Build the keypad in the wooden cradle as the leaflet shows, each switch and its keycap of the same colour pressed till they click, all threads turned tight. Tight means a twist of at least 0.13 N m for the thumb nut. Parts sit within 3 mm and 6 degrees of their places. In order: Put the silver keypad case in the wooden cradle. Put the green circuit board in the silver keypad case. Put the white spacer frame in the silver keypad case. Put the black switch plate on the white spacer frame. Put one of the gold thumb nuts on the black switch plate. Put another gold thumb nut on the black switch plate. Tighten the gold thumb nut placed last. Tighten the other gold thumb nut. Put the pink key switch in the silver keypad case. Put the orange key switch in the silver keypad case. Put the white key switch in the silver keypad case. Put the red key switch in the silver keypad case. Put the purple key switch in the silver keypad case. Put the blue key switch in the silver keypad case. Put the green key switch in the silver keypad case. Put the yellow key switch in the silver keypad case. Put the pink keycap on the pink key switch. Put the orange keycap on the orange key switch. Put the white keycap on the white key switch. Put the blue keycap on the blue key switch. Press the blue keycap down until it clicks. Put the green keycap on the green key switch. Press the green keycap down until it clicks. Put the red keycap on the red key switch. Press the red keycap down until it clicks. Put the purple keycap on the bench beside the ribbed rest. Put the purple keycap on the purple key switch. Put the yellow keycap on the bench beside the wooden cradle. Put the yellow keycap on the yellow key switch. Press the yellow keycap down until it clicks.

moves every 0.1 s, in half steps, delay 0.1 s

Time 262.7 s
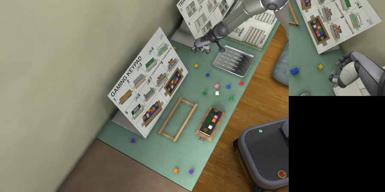C558 R540804497500600500401500515006t514526590i515553592m505536562r492534556e597698470

R528508539500454500500e529506602
R527506541500454500500e516510572
R527508541500452500500e499516542
R528508539500452500500e489520527
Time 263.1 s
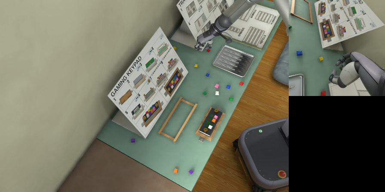C558 R545805505500600500401500484006t514526590i515553592m505536562r492534556e601700488

R528510537500454498500e487522528
R528514539500454498500
R526518539500454500500
R524524535500454500500
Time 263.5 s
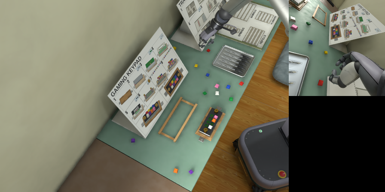C558 R550808512500600500410500456006t514526590i515553592m505536562r492534556e599704493

R520530528500456500500
R515534521500460500500
R510536514500468500500
R505534507500476500500
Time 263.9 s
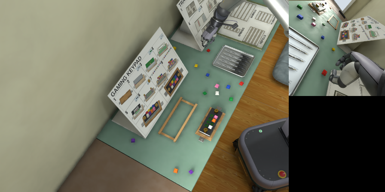C558 R553814517500600500424500435006t514526590i515553592m505536562r492534556e595711499

R504530503
R502526500
hold
hold
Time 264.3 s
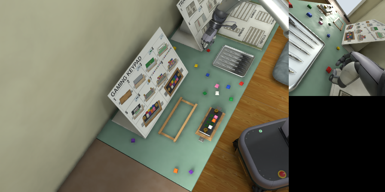C558 R553819517500600500428500431006t514526590i515553592m505536562r492534556e594715502

R500500498
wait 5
R503504496
R505512495
R505516495
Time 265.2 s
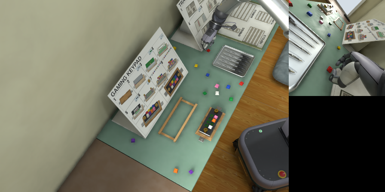C558 R553819517500600500428500431006t514526590i515553592m505536562r492534556e594715502

R503518496e502512514
R500514498
hold
R502502498
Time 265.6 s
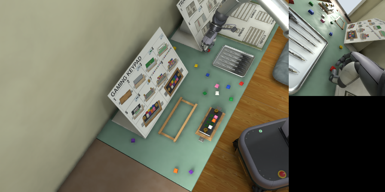C558 R554823517500600500428500431006t514526590i515553592m505536562r492534556e594717504

R502500498
hold
hold
Rt500504500i500495500
hold
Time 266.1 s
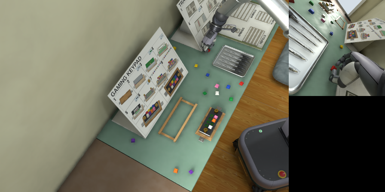C558 R554823517500600500428500431005t514527590i515552592m505536562r492534556e594717504

Rt500504500i500495500
Ri501495500
Rt500502500i501495500
Rt500503500i501495499
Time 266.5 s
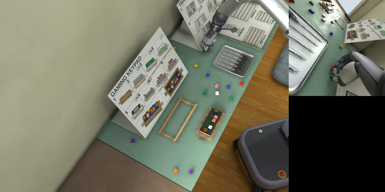C558 R554823517500600500428500431000t514531591i516546592m505536562r492534556e594717504

Rt500504500i500496499
Rt500504500
Rt501501499
Rt501503497i501495497m500500498r500500498
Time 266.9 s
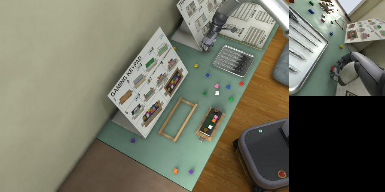C558 R554823517500600500428500431000t514532591i516545592m505536562r492534556e594717504

Rt501505496i501493496m500500497
Rr500500497
Rt501507496m500500497
Rr500500498
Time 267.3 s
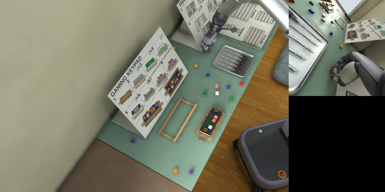C558 R554823517500600500428500431000t514531591i516544592m505536559r492534553e594717504

R500488498m500500497r500500498
R500470498r500500498
R500446488502502500500
R499422467502508500500m500500497r500500498
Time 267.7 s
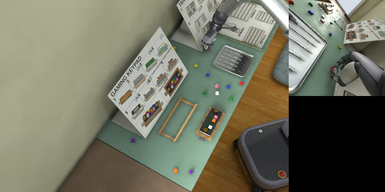C558 R554820517500600500428500431000t514531591i516544592m505536556r492534551e594716503

R499422437500514500500e527430440
R496440404500518500500e529436438
R494466381500518500500m500501499r500501498e528446444
R494482369500518500500
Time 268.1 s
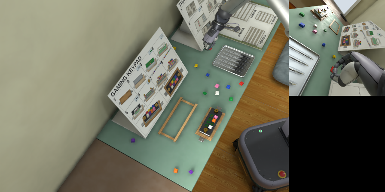C558 R553808502500600501421500439000t514531591i516544592m505537554r492534549e599702491

R495488365498520500500
R497490366498520500500
R497490366500520500500m500501499r500501499
R497490366500520500500
